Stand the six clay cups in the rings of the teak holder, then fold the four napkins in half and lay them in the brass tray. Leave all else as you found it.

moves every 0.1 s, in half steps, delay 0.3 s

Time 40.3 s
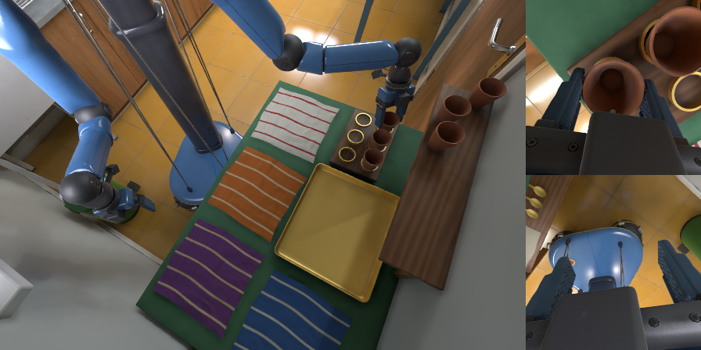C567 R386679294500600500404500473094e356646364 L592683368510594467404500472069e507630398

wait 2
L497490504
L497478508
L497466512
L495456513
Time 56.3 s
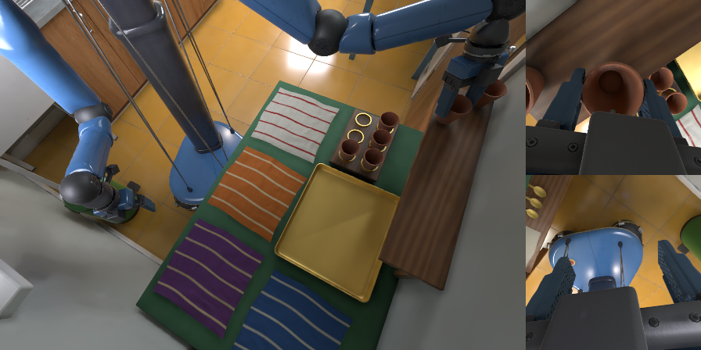C567 R386679294500600500404500473094e356646364 L606630341509594467404500472061e529604382

L430504531480498494500
L423514534481496493500
L425534533488498497500
L431552532
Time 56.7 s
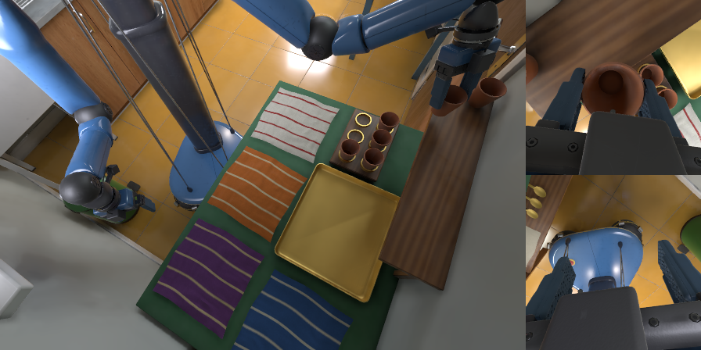C567 R386679294500600500404500473094e356646364 L599625344512591461404500470061e525611386

L442568527505502502500
L449578524511502504500
L453580522513502505500
L454578524513502505500
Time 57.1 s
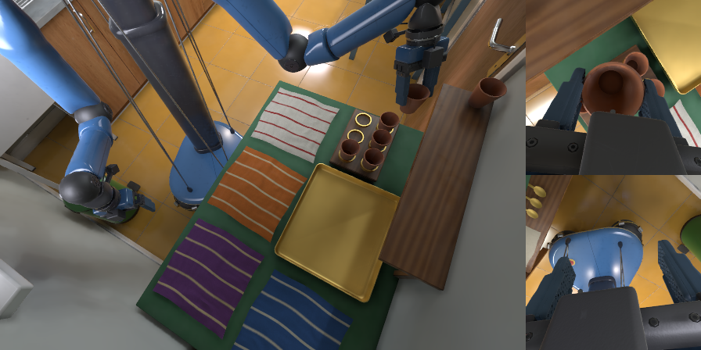C567 R386679294500600500404500473094e356646364 L583632352516587453405500469061e510628393

L457574520513502505500
L462568518512502503500
L471560514510502502500
L482554509505500502500
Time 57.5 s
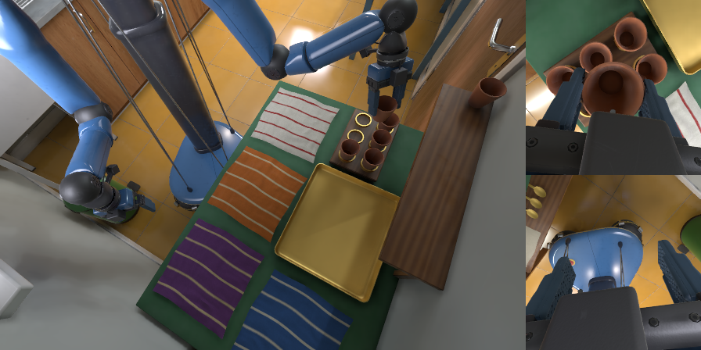C567 R386679294500600500404500473094e356646364 L571652358512591461405500470061e494637395

L494550505504500503500
L498548501
L500544500
L500540500
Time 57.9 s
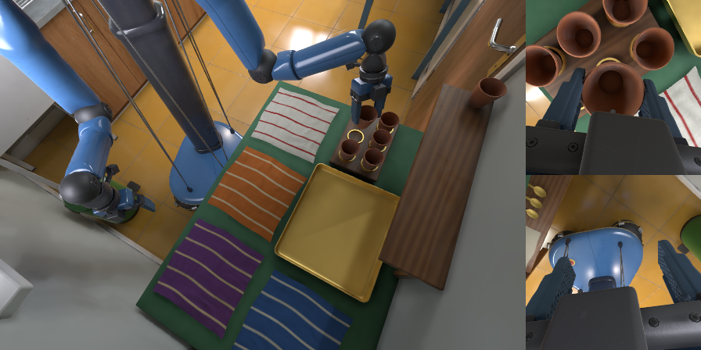C567 R386679294500600500404500473094e356646364 L566664360511594467404501471061e488640396

L502528499
L502516499
L501508502
hold
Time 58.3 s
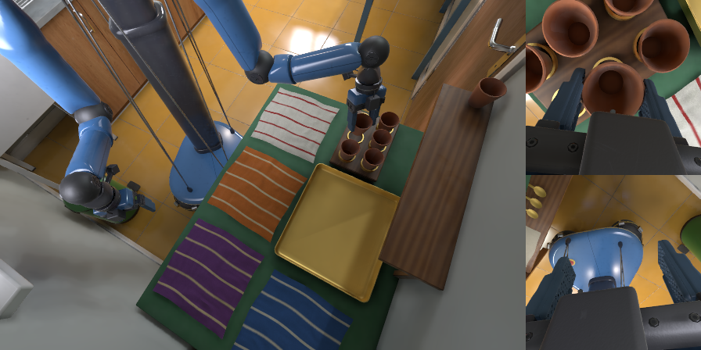C567 R386679294500600500404500473094e356646364 L566674360509594468404500471061e485641397

L500498500
hold
hold
hold
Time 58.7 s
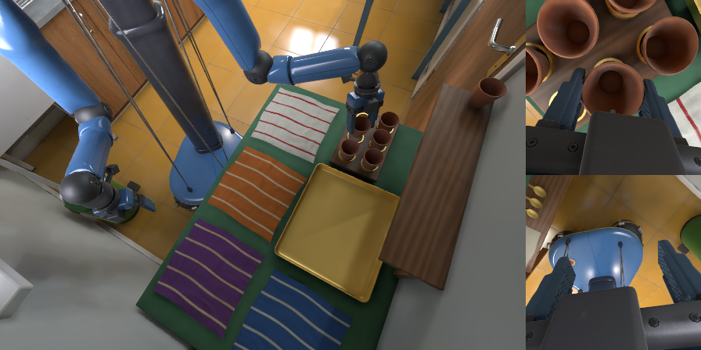C567 R386679294500600500404500473094e356646364 L566676360510594468404500471061e485641397

L500502500
L500506500
L499510503
L499510503499502498500
L500510500
L500510500
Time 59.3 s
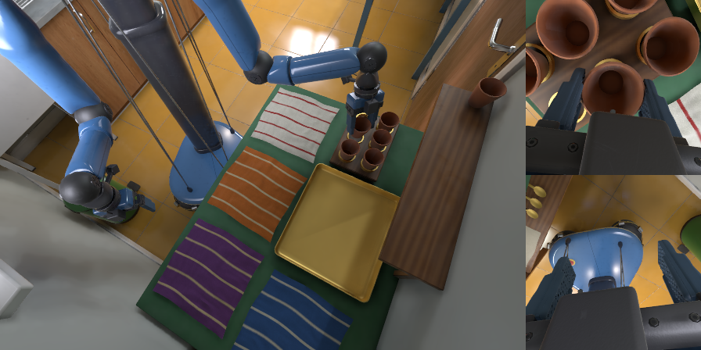C567 R386679294500600500404500473094e356646364 L566677360510594468404500471061e485641397

L498510501
L498510501
L500510500
L500510500
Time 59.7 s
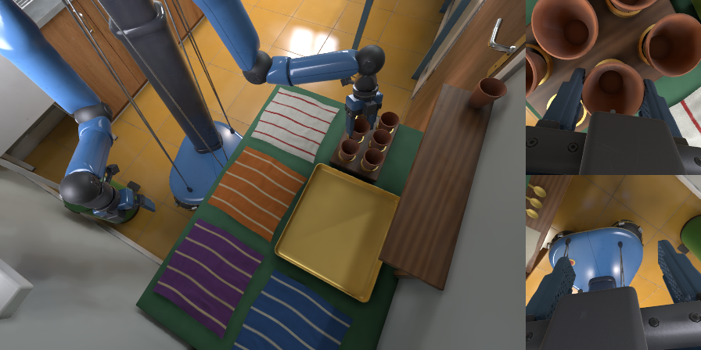C567 R386679294500600500404500473094e356646364 L566680360510594467404501472061e484641397

L500510500
L500508500
hold
hold
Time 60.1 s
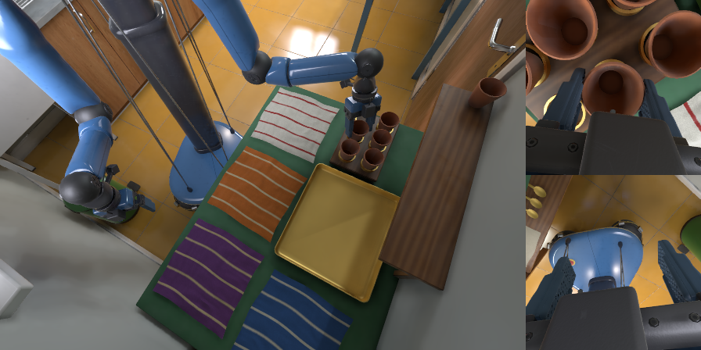C567 R386679294500600500404500473094e356646364 L566682360510594467404501472061e484642398

hold
L498500501500500500518
hold
hold
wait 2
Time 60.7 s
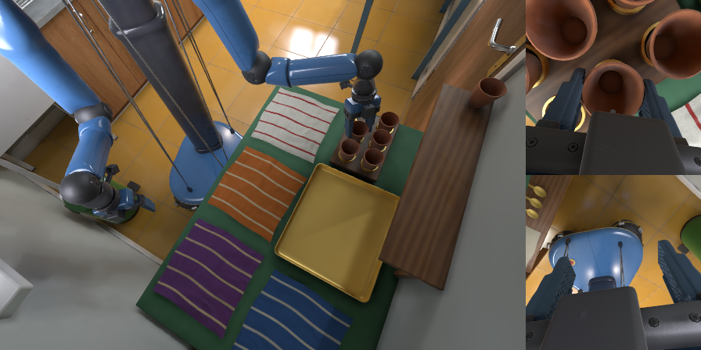C567 R386679294500600500404500473094e356646364 L566683360510594467404501472061e483642398

hold
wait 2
L500488504
L499478507
L496466511
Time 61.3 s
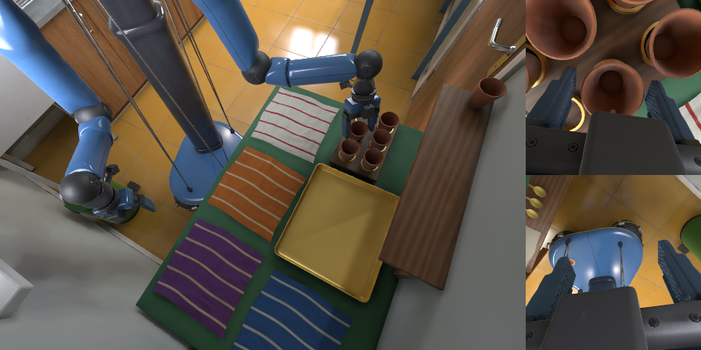C567 R386679294500600500404500473094e356646364 L566683360510594467404501472079e483642398

L496456515
L501450515500496500500
L510446511497492499500
L528438507492486497500
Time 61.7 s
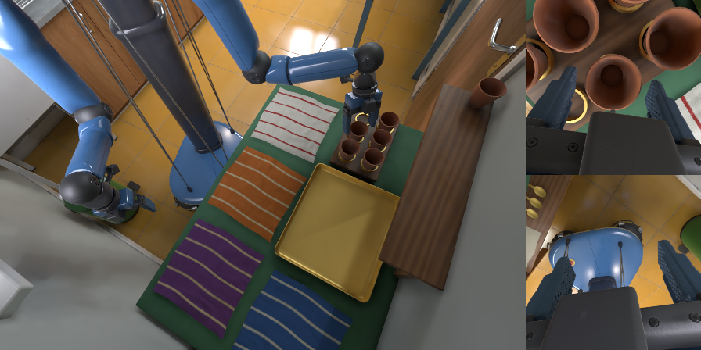C567 R386679294500600500404500473094e356646364 L565677362510594467404501472079e483642398

L544430504489480496500
L554424501489476496500
L557422500489474496500
L559422499489474496500
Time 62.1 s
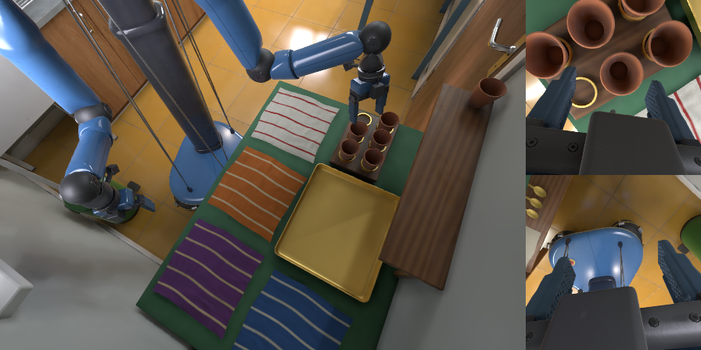C567 R386679294500600500404500473094e356646364 L569664364515592465407501464079e487640398

L560422500491472495500
L560422500493472494500
L562424500495472494500
L564426499496470495500
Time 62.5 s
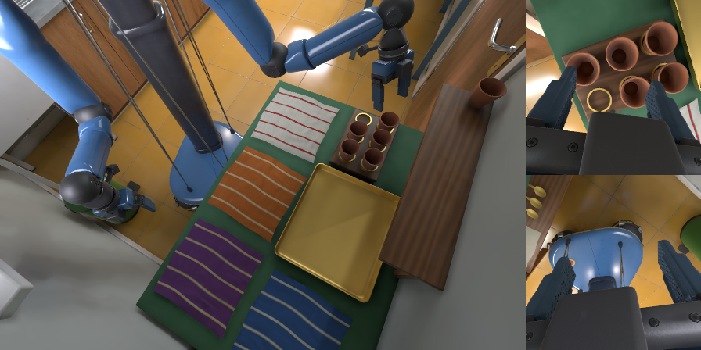C567 R386679294500600500404500473094e356646364 L582647364525589461416500446079e498636398

L565428498496470497500
L568438494499474498500
L570452489500476500500
L570468485502478504500
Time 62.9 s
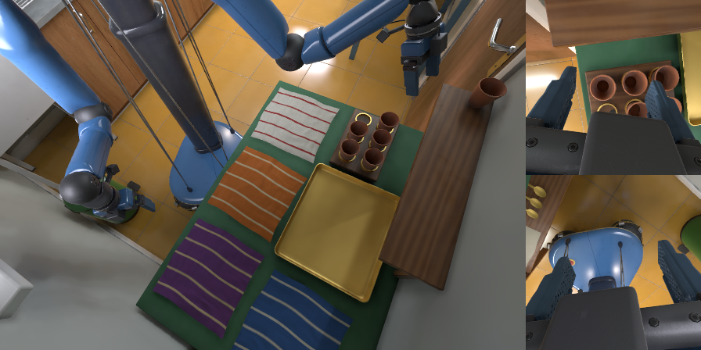C567 R386679294500600500404500473094e356646364 L596631364536586465430500429079e509628396

L569482483505482506500
L568494479505486506500
L560500478505488506500
L550502483505492506500
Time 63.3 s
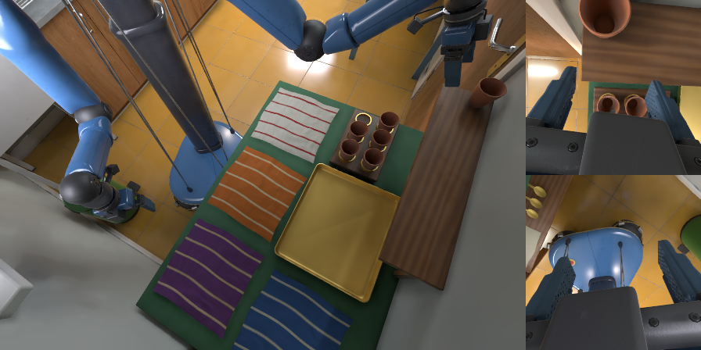C567 R386679294500600500404500473094e356646364 L614621361540588474445500417079e525613390

L538502487504494505500
L526502490502496504500
L517502494502496504500
L508500498
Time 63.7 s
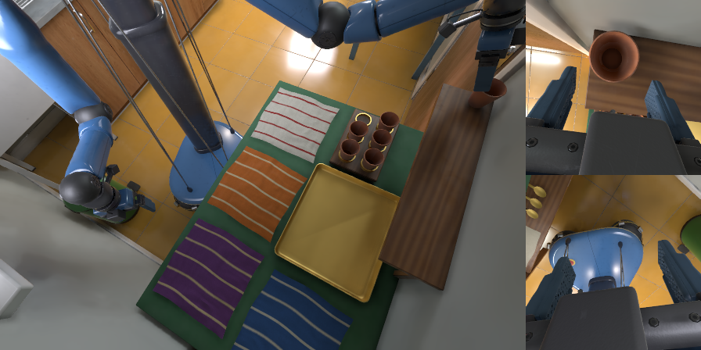C567 R386679294500600500404500473094e356646364 L624621357537591479450500413079e531603387

hold
hold
L504508498
L507518497
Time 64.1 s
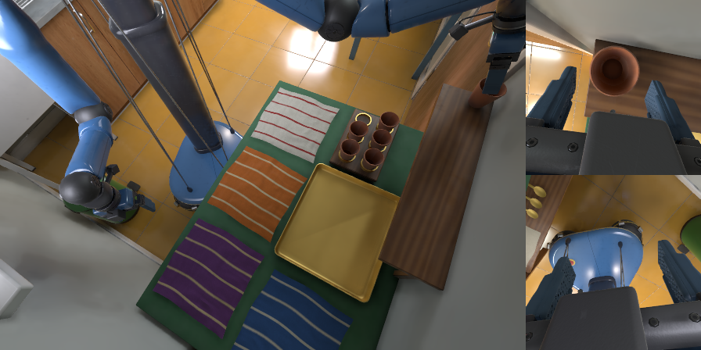C567 R386679294500600500404500473094e356646364 L628622356535592481453500412079e534597385

L508524494
L510528493
L510528493499500498500
L510526493
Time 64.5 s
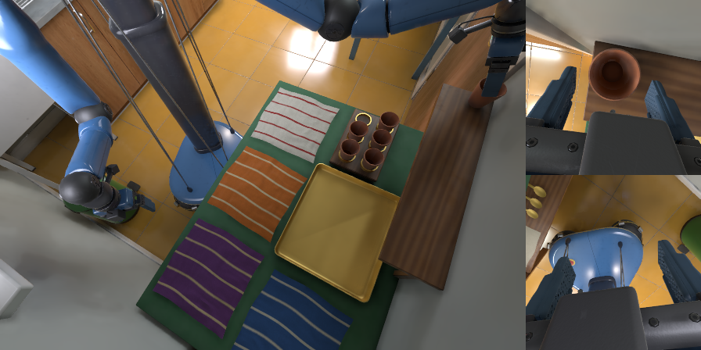C567 R386679294500600500404500473094e356646364 L629624356535592481452500412079e534596385

L506522495
L505514497
L502508499
hold
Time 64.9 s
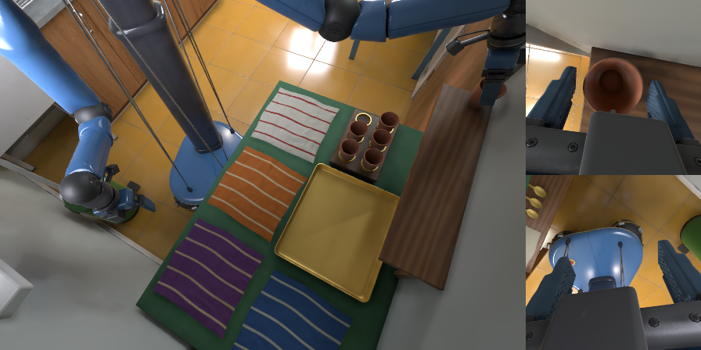C567 R386679294500600500404500473094e356646364 L631630354536591481452500412079e534596384

L500500500
hold
hold
L500498500500502500495
hold
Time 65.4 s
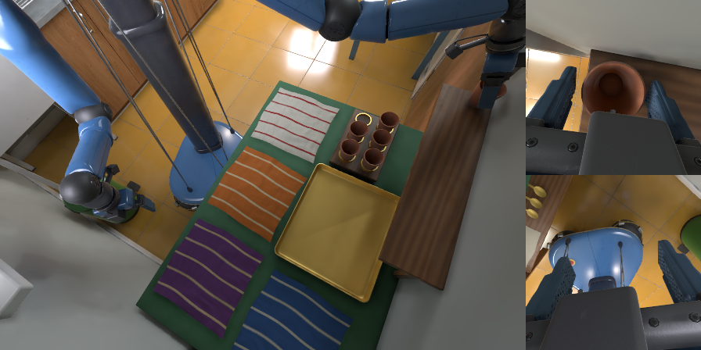C567 R386679294500600500404500473094e356646364 L631632354536591481452500412079e534596384

hold
hold
L498500501500500500495
hold
L500500500500500500495
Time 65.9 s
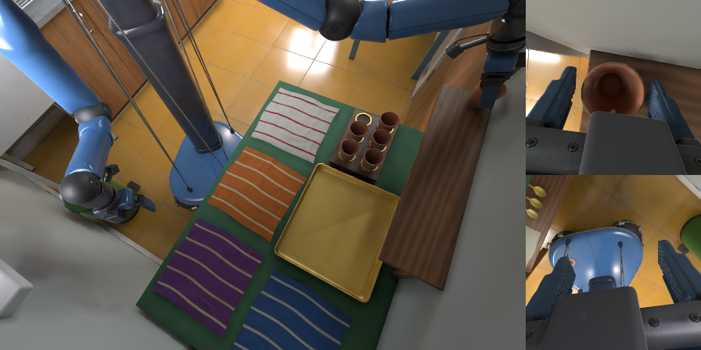C567 R386679294500600500404500473094e356646364 L631632354536591480452500412075e535596384

hold
L500498500500500500495
hold
L500498500500500500495
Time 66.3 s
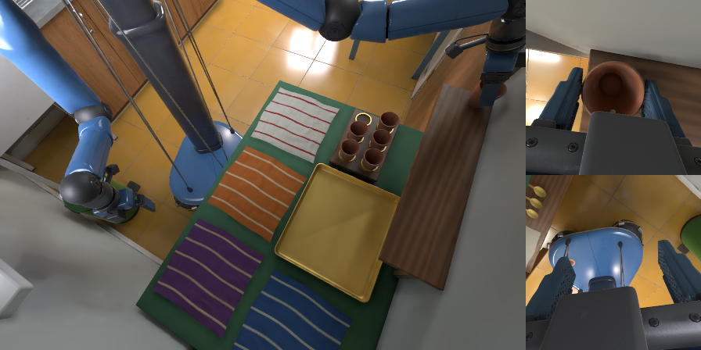C567 R386679294500600500404500473094e356646364 L631632354536591480452500412065e535596384

hold
hold
hold
L498500501500500500505
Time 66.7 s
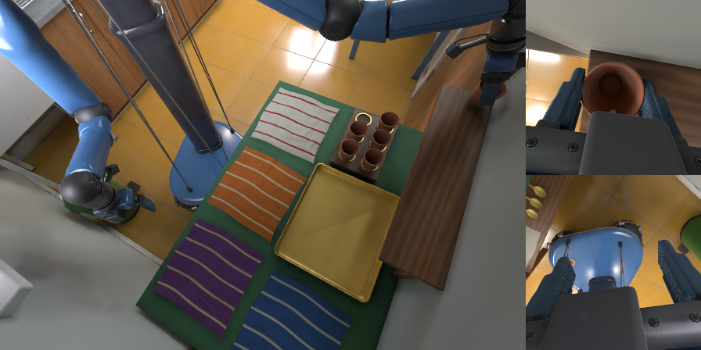C567 R386679294500600500404500473094e356646364 L631632354536591480452500412060e535595384

L498498501
L496488502
L492480506
L483476510499502498500
L469474515499504498500
L451482523499510498500
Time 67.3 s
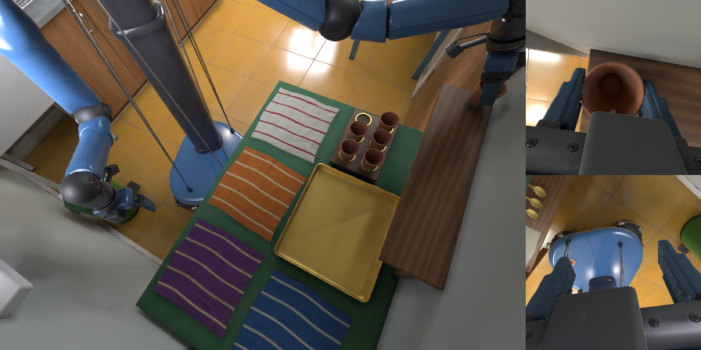C567 R386679294500600500404500473094e356646364 L631631354536591480452500412060e535596384

L435496531498514496500
L421502535496518497500
L416502537496520497500
L414508538499522498500
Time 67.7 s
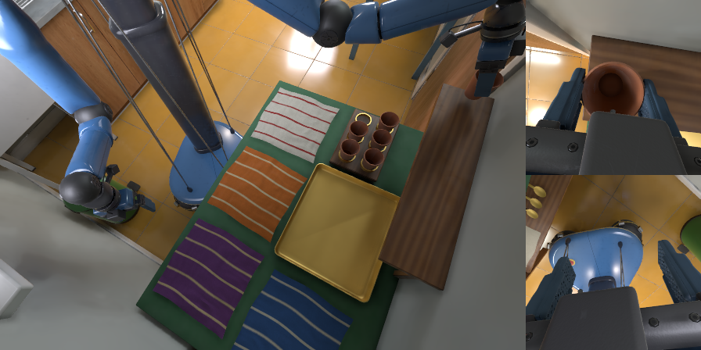C567 R386679294500600500404500473094e356646364 L624626357536591478448500414060e531603387

L415518536499526498500
L421534533500528500500
L428550530501530502500
L439564525501532502500
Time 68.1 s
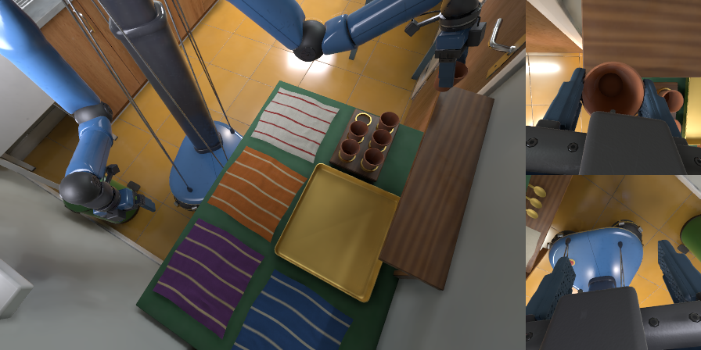C567 R386679294500600500404500473094e356646364 L607627365536589472437501423060e520619393

L447572518504532503500
L449574518504532503500
L451572519504532503500
L453568518504530503500
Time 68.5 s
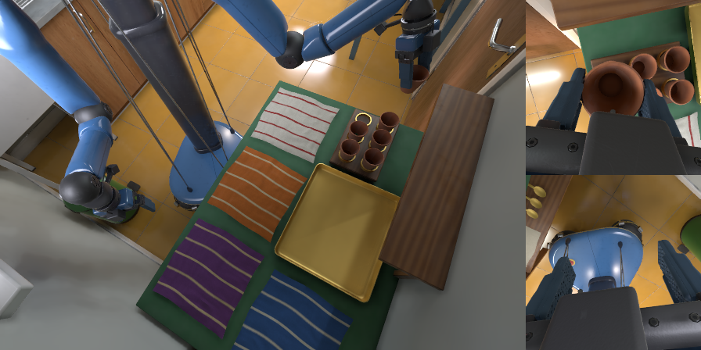C567 R386679294500600500404500473094e356646364 L589640372527589464419501441060e505631400

L458562515504526503500
L468558513503520501500
L477554508503514501500
L488552503501508502500
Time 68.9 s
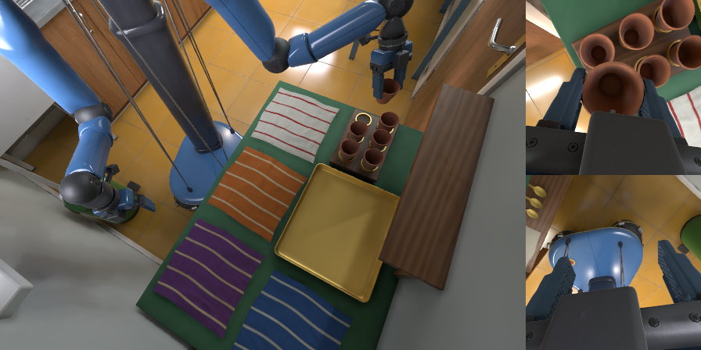C567 R386679294500600500404500473094e356646364 L580654375518591462409501460060e498636402

L498548501500504500500
L500546500
L502540499
L502528499
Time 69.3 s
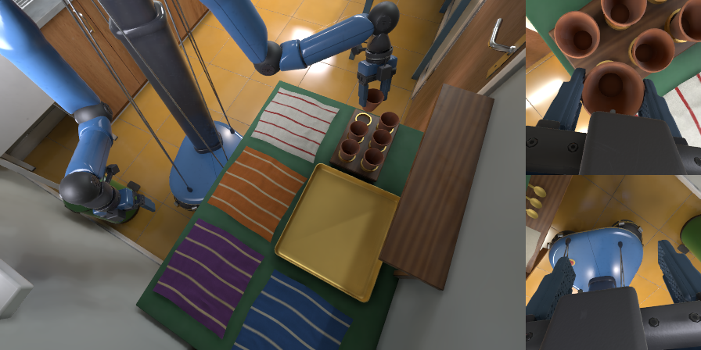C567 R386679294500600500404500473094e356646364 L575666377512591461404500471060e492639403

L500518500
L500508500
hold
hold
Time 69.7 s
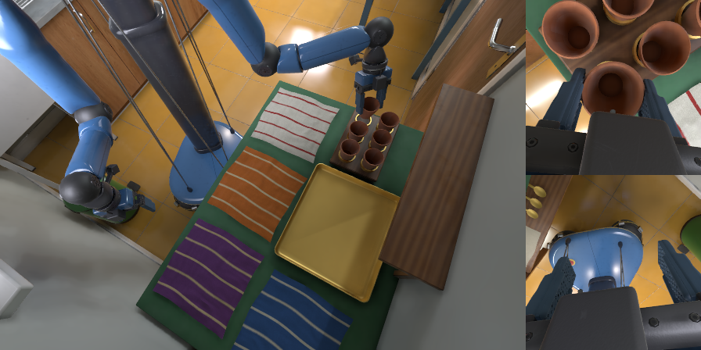C567 R386679294500600500404500473094e356646364 L575675377512591461404500471060e490639403

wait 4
L500500500
L500506500
L501510502501502502500
L501510502
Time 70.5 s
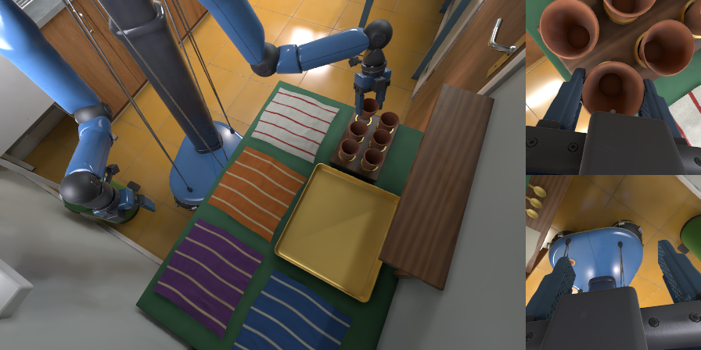C567 R386679294500600500404500473094e356646364 L575676377512591461404501471060e490639403

L500510500
L498510501
L498510501
L500510500
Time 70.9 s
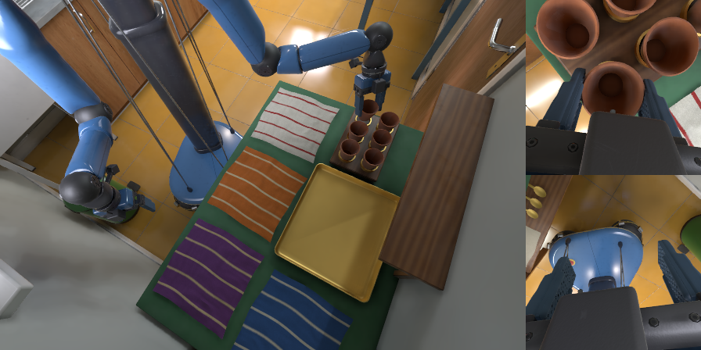C567 R386679294500600500404500473094e356646364 L575678377511592461404500472060e490639403

L500510500
L500510500
L500512500
L500508500
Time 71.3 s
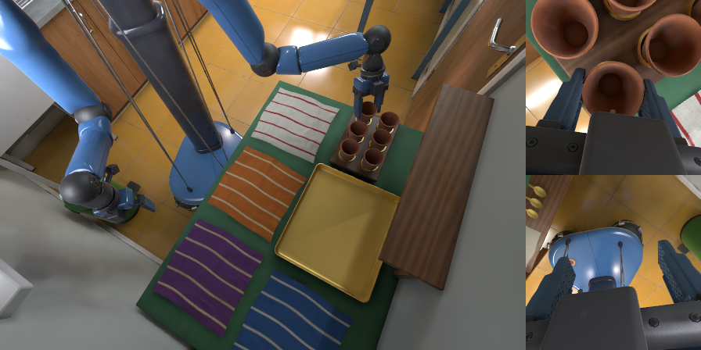C567 R386679294500600500404500473094e356646364 L575681377511592461404500472060e490640403

hold
L498500501
hold
hold
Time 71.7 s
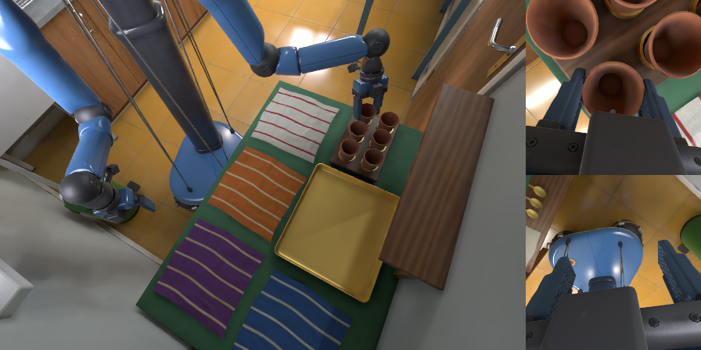C567 R386679294500600500404500473094e356646364 L575683377511592461404500472060e490640403

L500500500500500500519
hold
L500498500
hold
hold
